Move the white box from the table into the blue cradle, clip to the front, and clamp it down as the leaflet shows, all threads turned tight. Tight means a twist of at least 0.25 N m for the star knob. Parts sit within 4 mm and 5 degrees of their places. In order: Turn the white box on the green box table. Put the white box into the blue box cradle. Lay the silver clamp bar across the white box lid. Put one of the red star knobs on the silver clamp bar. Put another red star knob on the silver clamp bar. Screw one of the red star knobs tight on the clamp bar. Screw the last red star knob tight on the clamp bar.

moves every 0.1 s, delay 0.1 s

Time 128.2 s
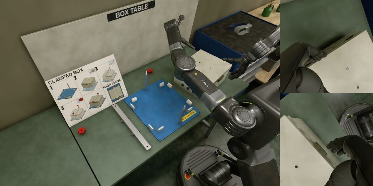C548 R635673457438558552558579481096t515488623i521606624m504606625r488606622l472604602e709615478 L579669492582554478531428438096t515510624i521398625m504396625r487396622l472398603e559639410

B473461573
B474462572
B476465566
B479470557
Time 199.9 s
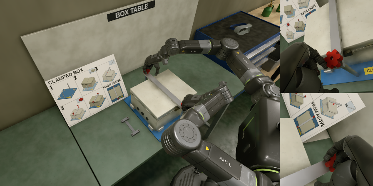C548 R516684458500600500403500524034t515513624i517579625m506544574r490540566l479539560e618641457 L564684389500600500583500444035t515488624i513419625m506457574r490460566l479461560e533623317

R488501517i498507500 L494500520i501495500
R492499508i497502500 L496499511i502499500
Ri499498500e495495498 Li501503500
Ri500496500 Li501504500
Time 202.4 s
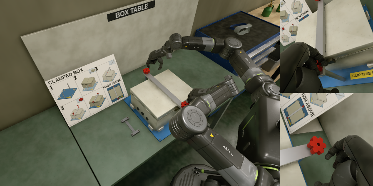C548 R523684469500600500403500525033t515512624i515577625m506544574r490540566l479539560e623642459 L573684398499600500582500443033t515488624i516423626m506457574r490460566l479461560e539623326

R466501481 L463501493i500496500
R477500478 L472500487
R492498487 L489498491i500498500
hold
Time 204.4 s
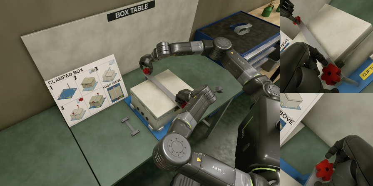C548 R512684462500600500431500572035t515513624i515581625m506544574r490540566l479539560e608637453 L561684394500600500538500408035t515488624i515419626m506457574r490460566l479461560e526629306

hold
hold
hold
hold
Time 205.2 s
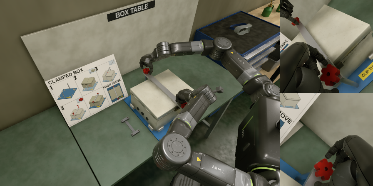C548 R512684463500600500431500573035t515513624i515581625m506544574r490540566l479539560e609637453 L562684395500600500539500408035t515488624i515419626m506457574r490460566l479461560e526629306

hold
Rt500503500i500497500 Lt500497500i500503500
Rt500506500i500495500 Lt500495500i500505500
Ri500495500
Rt500504500i500495500 Lt500496500i500505500
Rt500503500i500496500 Lt500496500i500505500
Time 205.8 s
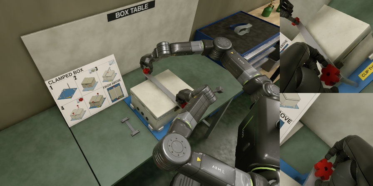C548 R512684463500600500431500573027t515518624i515576625m506544574r490540566l479539560e608637453 L562684395500600500539500408028t516483624i515424626m506457574r490460566l479461560e526629306

Rt500503500i500496500 Li500505500
Rt500503500i500496500 Lt499496500i499506500
Rt500503500 Lt499496500i499501500
Rt500504500i500501500 Lt500496500
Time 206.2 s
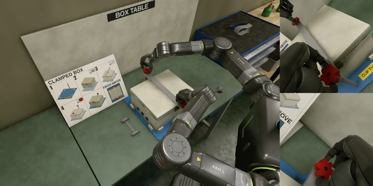C548 R512684463500600500431500573022t515521624i515572625m506544574r490540566l479539560e608637453 L562684395500600500539500408021t515478624i515428626m506457574r490460566l479461560e526629306

Rt500499500i500501500 Lt500495500
Rt501510498i502489498m500500499r500500499l500501499 Lt500494499i501510498
Rt502521494i503477494m500500497r500500497l501500497 Lt501484495i503522494m500500498r500499498l500499498
Rt503529491i504470490l501500497 Lt503473491i505532489m500500497r500500497l501500497
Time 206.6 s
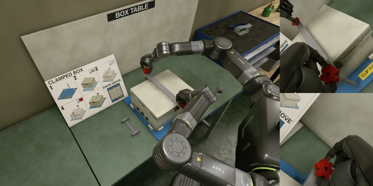C548 R512684463500600500431500573019t515523624i516571625m506544573r490540565l478539559e608637453 L562684395500600500539500408019t515476625i515428626m506457574r490460566l479461560e526629306

Rm500500497r500500497l501501497 Lt503471490i505533488m500500497r500500497l501499497
R501498498500503500500t503530490i504471489m500500497r500500497l501501497 L501498498500503500500t503470490m500500497r500500497l501499497
R501498498500518500500i504471490m500500497 L502498498500519500500m500500497r500500497
R501499498500534500500m500500497r500500497l500500498 L503499498500537500500m500500497r500500497l500500498e491513483
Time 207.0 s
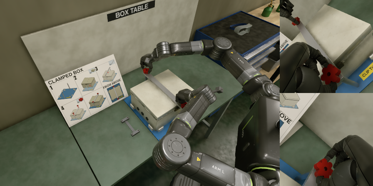C548 R512684463500600500439500579018t514524624i518570625m506544569r490540561l479540555e607636452 L561684395499600500530500405017t516476624i520430626m506457569r490460561l479460555e525630304

R500499498500543500500 L503499498500545499500m500500497r500500497l500500498
R501499498500543499500t509530490m500500497r500501497l500500498 L503498498500545499500
R502498498500542499500 L503498498500544499500t501472490m500500497r499499497l500499498
R502498498500539499500t515530490i499472489m500500497r500501498l500501498 L504498497501541500500
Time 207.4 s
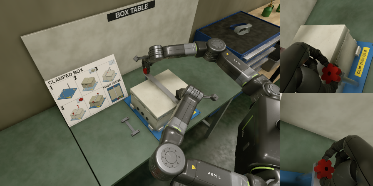C548 R512684463500600499487501599017t507525623i520568625m506544566r490541558l479540553e594635443 L560684395500600500477500403017t519475624i519429626m506457566r491460559l479460553e522639300

R502498498501535500500 L505499496501537500500
R503498497501531500500t517530490m500501498r499501499l500501499 L505498496500533499500t496472490m500499498r500499499l500499499
R504498496500522499500i503473490 L505498495499524499500
hold
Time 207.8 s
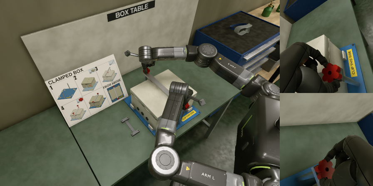C548 R511684463500600500535500594018t507524623i515569625m506545563r490542556l478541551e583636432 L560684396500600501434501425017t524475624i518429626m506456563r490458556l478458551e523647305

R504498495t518531489r500501499l500501500 L505498494500505500500t491472490m500499500r500498499
R504498495500502500500
hold
hold
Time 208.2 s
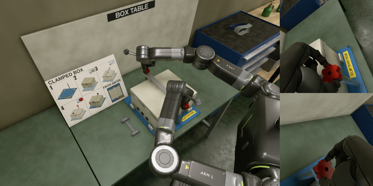C548 R512684463500600500537500593018t509524624i514570625m506545562r490543556l478542551e582637432 L561684396500600501432501427018t524475624i518429626m506455563r490457556l478458551e523647304

Rt513522494i503480494
Rt504506499i501494499 Lt490472490
Rt500499500i500501500
Rt500498500
Rt500498500i499500500
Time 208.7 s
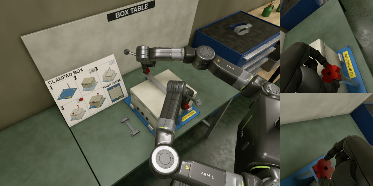C548 R512684463500600500538500592021t509523624i515573625m506545562r490543556l478542551e582637431 L561684395500600501432501427018t522475624i518429626m506455563r490457556l478458551e523647304

Rt500497500i499500500
Rt501493500i499504500m500499502r500499502l500499501 Lt490472490
Rt503490501i500510500m500499506r500499504l501498503
Rt504492501i500511500m500500507l501498506
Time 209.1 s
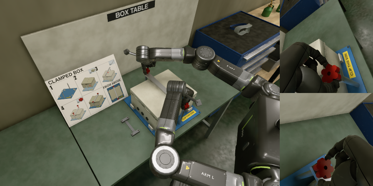C548 R512684462500600500538500592030t510516624i514578625m506544565r490542558l478541552e582637431 L561684395500600501432501427018t521475624i518429626m506455563r490457556l478458551e523647304

Rt504496501i501505500m500500506r500499506l500499503
Rt503499500i501499500m500500506l500500502
Rr500499505l500500502
R501498498500495500500i500498500r500500502
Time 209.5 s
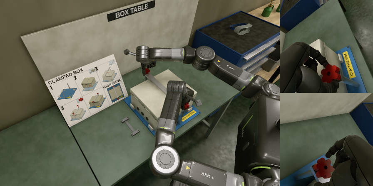C548 R512684463500600499538500592036t515512624i515582625m506544573r490540564l478540557e582637431 L561684395500600501432501427018t521475624i518429626m506455563r490457556l478458551e523647305

R501498498500479500500r500500502 Lt490472490
R502498499500463500500l501500501
R502498499500455500500
R502498498500454501500l500500501
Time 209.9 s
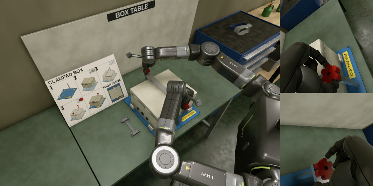C548 R512684463501600500495500600036t515512624i515582625m506544574r490540566l479540558e593635442 L561684395500600501432501427018t521475624i518429626m506455563r490457556l478458551e523647305

R501498497500454501500
R501498497500453500500l500499501
R500498498500453500500 Lt489472490
R501498498500458501500
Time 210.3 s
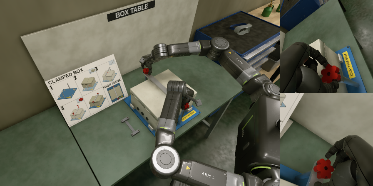C548 R512684463501600501428500570036t515512624i515582625m506544574r490540566l478539559e608636452 L561684395500600501432501427018t520475624i518429626m506455563r490457556l478458551e523647305

R501498499500474501500
R500498499500490501500
hold
hold
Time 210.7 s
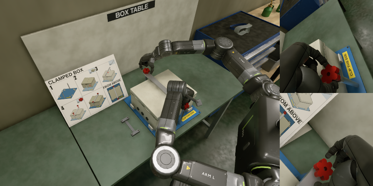C548 R512684463500600501418500558036t515512624i515582625m506544574r490540566l478539559e612638454 L561684395500600501432501427019t519475624i518429626m506455563r490457556l478458551e523647304

R501498498
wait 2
R502498498
hold
R502498499
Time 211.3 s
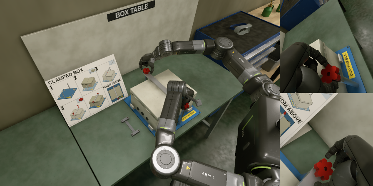C548 R512684463500600501418500558036t515512624i515582625m506544574r490540566l478539559e612638454 L561684395500600501432501427019t519475624i518429626m506455563r490457556l478458551e523647305

hold
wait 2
Rt500505500i500495500
Lt489472490i502534487
Ri500495500
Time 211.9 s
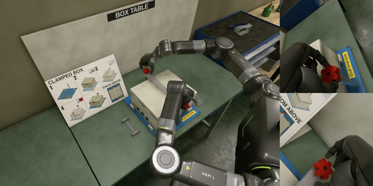C548 R513684463500600501418500558032t515514624i515579625m506544574r490540566l478539559e612638455 L561684395500600501432501427019t519475624i518429626m506455563r490457556l478458551e523647305

Rt500504500i500495500
Rt500504500i500495500
Rt500504500i500495500 Lt491471489i498532487
Rt500504500i500495500
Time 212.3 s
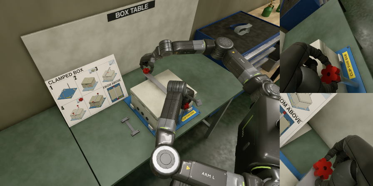C548 R513684463500600501418500558024t515519624i515573625m507544574r490540566l478539559e612638455 L561684395500600501432501427019t517476624i522429626m506455563r490457556l478458551e523647304

Rt500504500i500499500 Lt493472490i500533487
Rt500504500
Rt500505500 Lt497472490i506534487
Rt500501500i500497500
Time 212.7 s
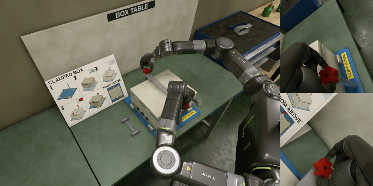C548 R513684463500600501418500558020t515524625i515573626m507544574r490540566l478539559e612638454 L562684394500600501431501428019t514475624i514429626m506455563r490457556l478458551e523647305

Rt501512497i502485497m500500499r500500498l501500499
Rt502523493i504474492m500500497r500500497l501500497
Rt503531489i505468488r500500497
R500499498500511500500m500500497r500500497l501500497
R500499497499527500500m500500497r500500497e484491491
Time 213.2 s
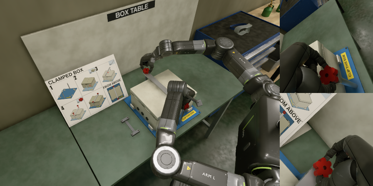C548 R513684463500600500425500566017t515525624i521570626m507544570r490540562l479539556e611638454 L562684395500600500431501428019t514476624i514429625m506455563r490457556l478458551e523648305

R499499496500537500500m500500497r500500497l501501498
R499498497500539500500t505530489i498469488m500500497r500500497l500500498
R500498498500535499500t511530489m500500497l500500498
R502498500500531499500t517529489m500500497r500501497l500501498
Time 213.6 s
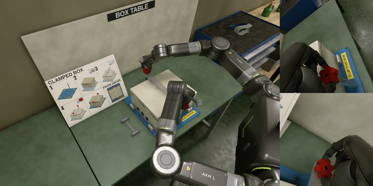C548 R511684462500600499461500592015t501527622i516570625m507544567r490540559l479539553e601635448 L562684395501600500431501428019t514475624i514429626m506455563r490457556l478458551e523648305

R505498500501523499500t523530489i503470489m500500497
Rt525531489l500501499
Rt526531489m500501498r499501499l500501499
hold
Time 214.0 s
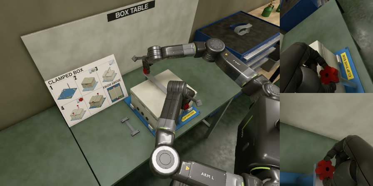C548 R511684462499600500478500598016t502526623i516570625m507544563r490541557l479541552e597634445 L562684395501600500431501428019t514475624i514429626m506455563r490457556l478458551e523648305

R505498499500504499500t527532489i504471490r500501499l500501499
R505498499
hold
Ri499468488r500501499 L498498499500503500500
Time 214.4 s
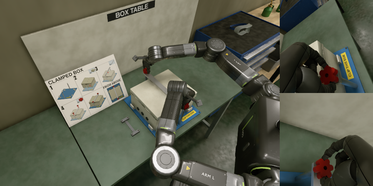C548 R513684463500600500479500598016t508526624i522570626m507545563r490542556l478542551e598634445 L562684395500600500431501428019t514476624i514429626m506455563r490457556l478458551e523648305

L498498499500513500500
L499498499500523501500
Ri503470489 L499498498500528501500e508504520
L500498497500527500500
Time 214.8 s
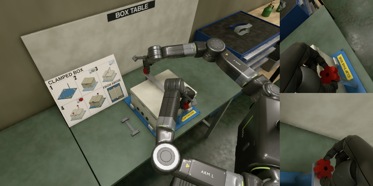C548 R512684463500600500479500598018t507525624i517571626m507545563r490543556l478542551e597634445 L562684395500600500415500447019t520475624i514429626m506455563r490457556l478458551e525650310

L500498497500525500500
L501498496500521500500t487472489
L501498495500514500500
Lt484472489
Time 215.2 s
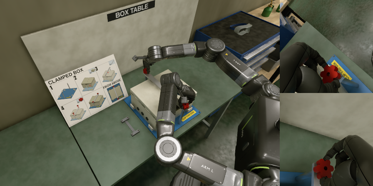C548 R512684463500600500479500598018t507525624i517571626m507545563r490543556l478542551e597634445 L561684395501600501405501469018t523475624i514428626m506455563r490457556l478458551e527651316

hold
Lt483473489i507536486
Rt519532488 Lt486474490i506534487
Rt511515497i500485497 Lt494488497i504517496
Rt500499500i500500501 Lt500499500i500499500
Ri500501500 Lt500501500
Rt501498500i499501500 Lt499502500i500499500
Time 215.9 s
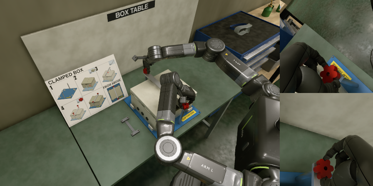C548 R512684463500600500480500598020t506524624i518573627m507545563r490543556l478542551e597634445 L562684395501600500404501471021t524476624i514424626m506455563r490457556l478458551e527651316

Rt501498500i500501499 L501499498t499502500
Rt501497500i500502499 Lt500504500i500499500
Rt504490500i499508499m500499505r500499502l500499501 Lt497509500i501494499m500501505r500501502l500500502
Rt506489500i498512499m500498507r500498506l501498505 Lt495510500i502492499m500502507r500502506l501502505
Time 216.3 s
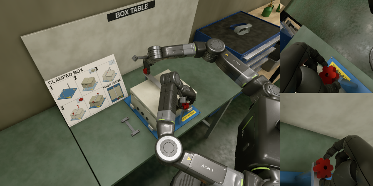C548 R513684463500600500481500598030t509517624i517580625m507544566r490542557l478541551e597635445 L562684395501600500404501472029t522482624i514420625m506456566r490458557l478458552e528651316

Rt506492501i498508500m500498507r500499505l500499504 Lt494507500i501495499m500502508r500502504l500501503
Ri499501500m500500506r500499503l500499503 Lt495504500i501500500m500500506r500503504l500502505
Rt502500500i499496500r500500502l501498503 Li500502500r500502504
Rm500501503l501498503 Ll501501503
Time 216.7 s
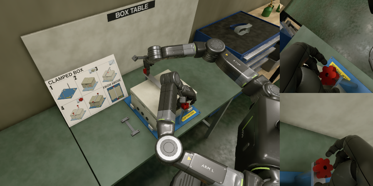C548 R513684463500600500482500598037t514512624i515584625m507543573r490541562l479539556e597635445 L562684395501600500404501472035t516488624i515418625m506456573r490461563l478461558e528651317

R501492498r500500502 L501493498m500500501l501500502
R501484498i500499500r500500502 L500484498500500501500r500499501
R502470498l500501501 L500471497r500499501
R505459497r500500502 L499459494r500499501e502476501
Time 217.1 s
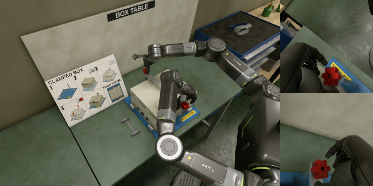C548 R513678463500600500482500598035t514512624i515582625m507544574r490541564l479538558e597632444 L561678394500600500404500472036t516488624i515419625m506456574r490460565l479461559e528648317

R516455493l500501501 L496457483e497475490
R531460487l500500501 L491461468r500500501e491480478
R542469483 L487470456e486489466
R547475481 L485475451e485495460
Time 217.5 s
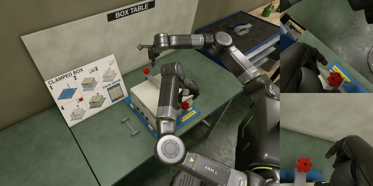C548 R523662459500600500481500598035t515512624i515582625m507544574r490541565l479539559e606624448 L558662384500600501404500472036t516488624i515419625m506456574r490460566l479461560e525639308

R544482483e533494514 L486482455e487498464
R536485486 L488485464e492499471
R522490491 L493490478e496499482
R510498496 L497498490e498501492
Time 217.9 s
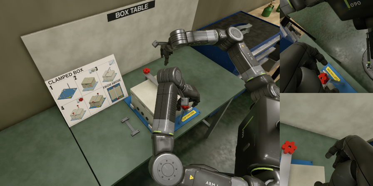C548 R539657453500600501481499598035t514512624i515582625m507544574r490541565l479539559e617623452 L553656368500600501404500472035t516488624i515419625m506456574r490460566l479461560e521639296

hold
hold
hold
hold
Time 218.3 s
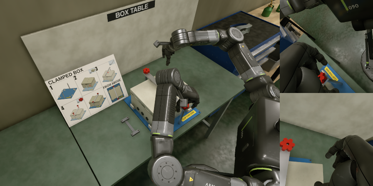C548 R538656453500600500481500598035t515512624i515582625m507544574r490541565l479539559e617623452 L553657369500600500404500472035t516488624i515419625m506456574r490460566l479461560e521639295

hold
L501499499
L502499499
hold
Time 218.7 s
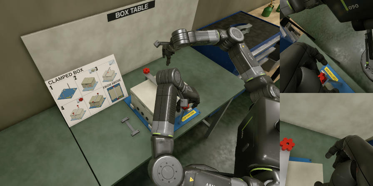C548 R538656453500600500481500598035t514512624i515582625m507544574r490541565l479539559e617623452 L553657369500600500404500472035t516488624i515419625m506456574r490460566l479461560e521638296

hold
R501499498
hold
hold
hold
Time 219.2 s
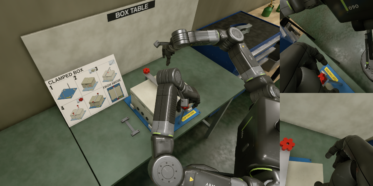C548 R538657453500600500481500598035t514512624i515582625m507544574r490541565l479539559e617623452 L554656369500600500404500472035t516488624i515419625m506456574r490460566l479461560e521638296

hold
hold
hold
hold
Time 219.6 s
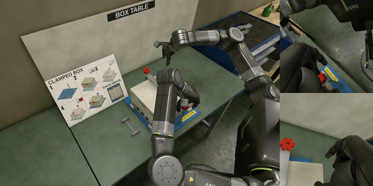C548 R538657453500600500481500598035t515512624i515582625m507544574r490541565l479539559e617623452 L553657369500600500404500472035t516488624i515419625m506456574r490460566l479461560e521638296

hold
hold
hold
hold
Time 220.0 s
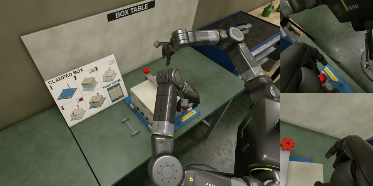C548 R538657453500600500481500598035t515512624i515582625m507544574r490541565l479539559e617623452 L553657369500600500404500472035t516488624i515419625m506456574r490460566l479461560e521638296

done
